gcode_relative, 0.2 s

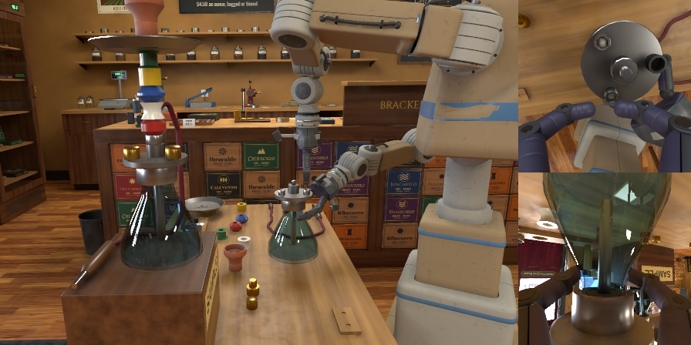R 402 141 120, 45 77 -46, -86 50 0, 48, tips 0 -33 146, 0 32 146. L 364 152 211, 0 0 -100, 39 -92 0, 18, tips 0 18 130, 0 -17 131. Base. Camera -4 1048 462, 48 -85 -22, -87 -49 -1

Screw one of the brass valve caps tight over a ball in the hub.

T1 G91 G1 X0.0 Y0.0 Z0.0 A0.0 B0.0 C0.0 S33.7
T2 G91 G1 X0.6 Y40.8 Z8.2 A0.0 B-0.1 C12.2 S18.1
